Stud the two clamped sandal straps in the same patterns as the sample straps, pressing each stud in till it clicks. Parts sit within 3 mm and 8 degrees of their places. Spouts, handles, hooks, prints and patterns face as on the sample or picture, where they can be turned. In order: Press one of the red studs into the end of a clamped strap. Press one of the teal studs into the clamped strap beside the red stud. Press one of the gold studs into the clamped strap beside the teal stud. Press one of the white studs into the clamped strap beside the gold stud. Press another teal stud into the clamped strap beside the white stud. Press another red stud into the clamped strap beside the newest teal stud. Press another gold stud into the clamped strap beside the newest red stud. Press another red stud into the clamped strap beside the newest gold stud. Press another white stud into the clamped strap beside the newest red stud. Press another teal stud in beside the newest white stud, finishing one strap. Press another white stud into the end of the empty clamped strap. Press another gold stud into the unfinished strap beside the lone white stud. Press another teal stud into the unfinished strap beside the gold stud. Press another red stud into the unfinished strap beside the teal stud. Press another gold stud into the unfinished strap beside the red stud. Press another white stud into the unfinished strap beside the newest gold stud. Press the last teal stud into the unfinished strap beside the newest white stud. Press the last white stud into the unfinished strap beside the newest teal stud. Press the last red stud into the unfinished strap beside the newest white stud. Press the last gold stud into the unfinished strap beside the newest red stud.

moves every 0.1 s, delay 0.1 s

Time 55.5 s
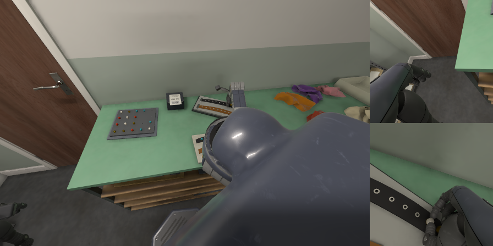C549 R578644425501600502537498593002t517534606i518557607m506545562r490543556l478542551e562609324 L386613256501600500576500435096t515512623i521394624m504394625r487393622l472396602e402607176 E450548

hold
hold
hold
R500514500t501512494i502489494
R500508500t500501500i500499500
R500503500t500498500i500501500
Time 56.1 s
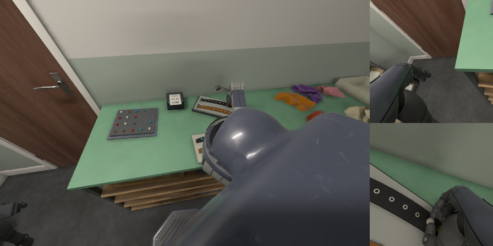C549 R577644424500600500537500593002t517534606i518557607m506545562r490543556l478542551e562609323 L386613256500600500576500435096t515512623i521394624m504394625r487393622l472396602e402606175 E450548

R501497499t500497500i500503500
R501487499t500497500
R499477499
R494465497500497500500t500501500i499503500m500499505r500498503l500499501
R487458494500494500500m500499506r500498506l501498505e508489504
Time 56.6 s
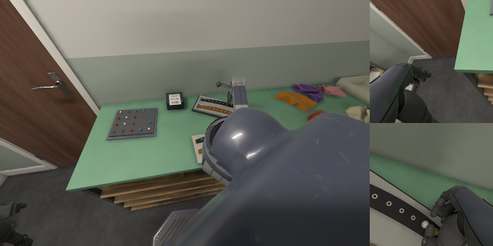C549 R576635423500600500536500593007t517531606i518561607m506545564r490542557l478541551e563606324 L386613255500600500576500435096t515512623i521394624m504394625r487393622l472396602e402606174 E450548

R474464490500493500500t501501501m500500506r500498506l501499504
R460476485500493500500m500500506r500500503l501498504
R452487483500492500500m500499505r500500502l501498503
R450496483500492500500r500500502
R449499483499491501500m500500502l500500502e490511496
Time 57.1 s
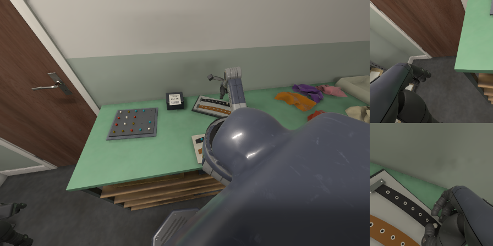C549 R554623416501600500522499598006t518532607i518563607m506543573r490540563l479538557e561609322 L386613255500600500576500435096t515512623i521394624m504394625r487393622l472396602e402606174 E450548

R449500482499491501500r500500502e491509497
R449500482500491500500r500500502e489508498
R449500482500491500500l500501501e488508500
R449499483500490501500e487506502
R449499483499490501500e487505503
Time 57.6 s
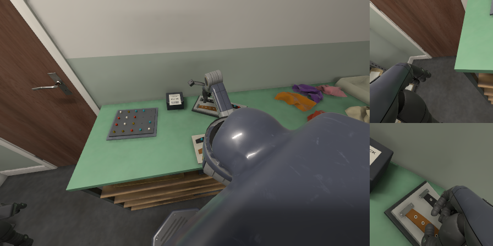C549 R525623407500600500504500600006t518532607i518563607m506543574r490540566l478539559e555614322 L386613255500600500576500435096t515512623i521394624m504394625r487393622l472396602e402607174 E450548

R450499483500490500500e486503505
R450500482500490500500e486503505
R449500482500491501500e485501507
R450499483500491500500
R450499483500491500500
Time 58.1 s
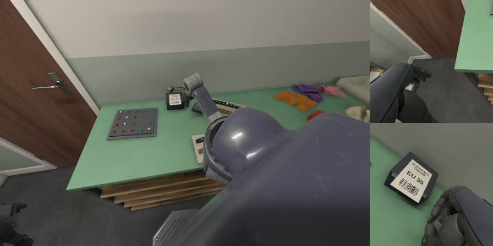C549 R497623397501600500485500599006t518532607i518563607m506543574r490540566l478539559e547615325 L386613255500600500576500435096t515512623i521394624m504394625r487393622l472396602e402607174 E450548

R450499483500491501500
R450499482500491500500
R450499482500491500500e480493513
R450500483500492501500e479492513
R450501483500493501500e476493512
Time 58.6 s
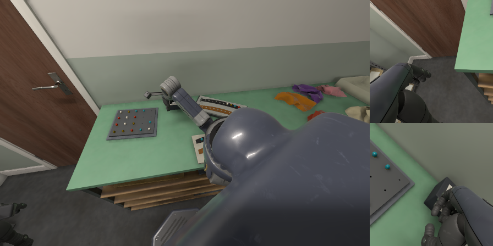C549 R466623387500600500468500595006t518532607i518563607m506543574r490540566l478539559e536613331 L386613255500600500576500435096t515512623i521394624m504394625r487393622l472396602e402607174 E450548

R451506483500493500500
R455514484500494500500
R466526488500496501500
R479535492
R490532496
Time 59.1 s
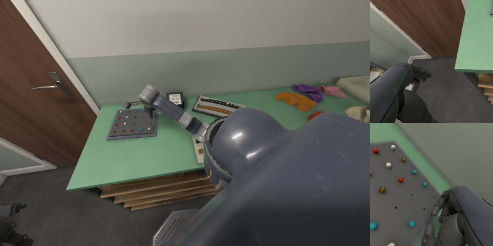C549 R447634381500600500461500592006t518532607i518563607m506543574r490540566l479539559e525614331 L386613255500600500576500435096t515512623i521394624m504394625r487393622l472396602e402606174 E450548

R497522498
R501511499e502501498
hold
hold
hold
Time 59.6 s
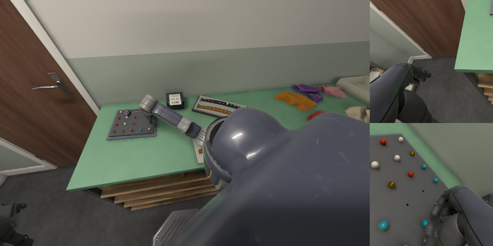C549 R446641381500600500461500592006t518532607i518563607m506543574r490540566l478539559e526616329 L386613255500600500576500435096t515512623i521394624m504394625r487393622l472396602e402607174 E450548

R501503500
R501508500
R501510500
R501509499t500504500i501496501
R501506499t500505500
Ri501495500
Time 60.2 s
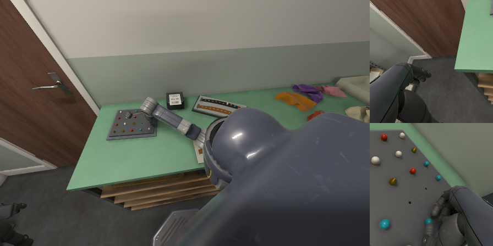C549 R446645381500600500461500592002t518535607i519560608m506544574r490540566l479539559e526618327 L386613255500600500576500435096t515512623i521394624m504394625r487393622l472396602e402607174 E450548

R501500500t500501500i500494500
Rt500498499i500499499
Rt500501497i500497497m500500499r500500499l500500499
Rt501505496i501495496m500500497r500500497l501500497
Rt501506497
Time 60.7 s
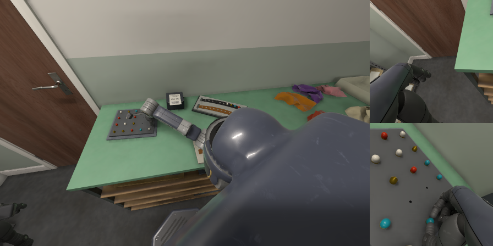C549 R446646381500600500461500592002t517534606i518557607m506544573r490540565l478539559e526618327 L386613255500600500576500435096t515512623i521394624m504394625r487393622l472396602e402607174 E450548

Rt501507497i501494497m500500497r500500497l501501497
R501498499m500500497r500500497
R500491499m500500497l500500498
R501480500i501493497m500500497r500500497l500500498
R504467501500503500500
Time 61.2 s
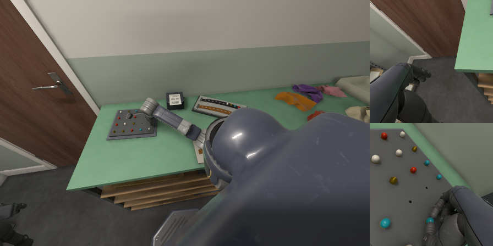C549 R446641381500600500461500592001t518534606i518557608m507544568r491540560l479540554e526617328 L386613255500600500576500435096t515512623i521394624m504394625r487393622l472396602e402607174 E450548

R510459502500506500500m500500497r500501497l500501498
R521460506500507500500e503486514
R533468511500507500500m500500497r499501498l500501498e512489510
R543481515500508500500e519497502
R548492517500508500500
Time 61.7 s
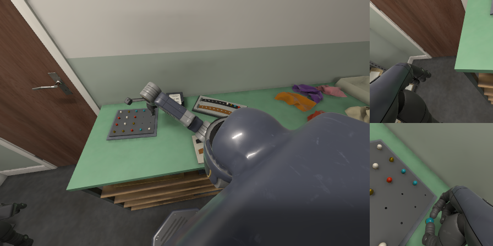C549 R460624386500600500474500596001t518534606i518557608m507544564r490541557l478541551e530612333 L386613255500600500576500435096t515512623i521394624m504394625r487393622l472396602e402607174 E450548

R550498517500508499500m500501499r500502499
R550500517500509499500
R549500517500509500500
R549499517500509500500e520501493
R549500516500510500500e519499494
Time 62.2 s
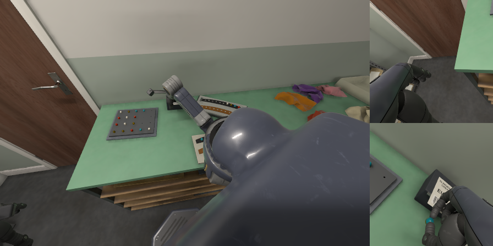C549 R485623395500600500488500599002t518534606i518557608m507545563r490543556l478541551e542614328 L386613255500600500576500435096t515512623i521394624m504394625r487393622l472396602e402607174 E450548

R550500517500510500500
R550499517500510500500
R549499516500509499500
R549499516500509499500
R549499517500510500500e515495498
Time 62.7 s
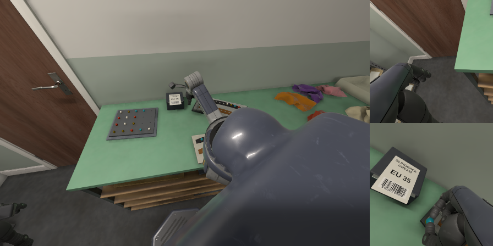C549 R515623405500600499509501600002t518534606i518557608m507545563r490543556l478541551e550614324 L386613255500600500576500435096t515512623i521394624m504394625r487393622l472396602e402607174 E450548

R549499517501510500500e515493499
R550499517501509500500
R549499517500508500500
R549499516500508499500
R549499516501508499500
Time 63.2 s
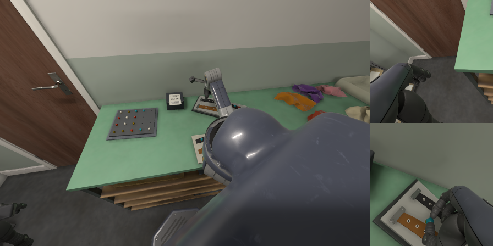C549 R543623415500600499526501597002t518534606i518557608m507545563r490543556l478541551e557610325 L386613255500600500576500435096t515512623i521394624m504394625r487393622l472396602e402607174 E450548

R549500516501508500500e512488504
R548503516500507500500e512487504
R546509515500506500500e508489504
R536521512501504500500e504497500
R525531508e501503496
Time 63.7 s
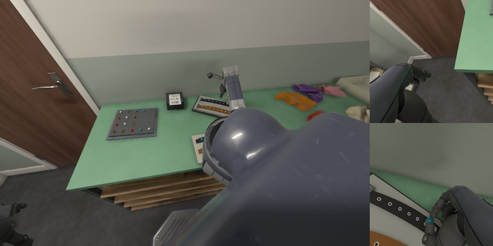C549 R566627424499600499537501593002t518534606i518557608m507545563r490543556l478541551e562604327 L386613255500600500576500435096t515512623i521394624m504394625r487393622l472396602e402607174 E450548

R512529503
R504520500
R500510499
hold
hold
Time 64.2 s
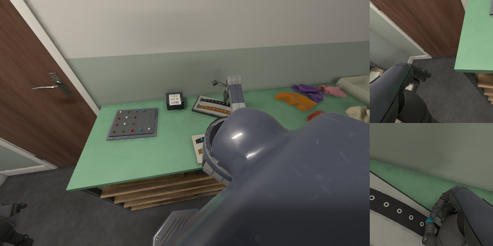C549 R571639425500600500537500593002t518534606i518557608m507545563r490543556l478541551e561607325 L386613255500600500576500435096t515512623i521394624m504394625r487393622l472396602e402607174 E450548

hold
R500502499
R500506499
R500507499
R500505499
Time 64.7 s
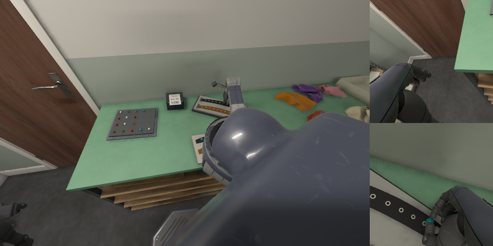C549 R571641426500600500537500593002t518534606i518557608m507545563r490543556l478541551e561607325 L386613255500600500576500435096t515512623i521394624m504394625r487393622l472396602e402607174 E450548

R500504498
R500504498
hold
hold
hold
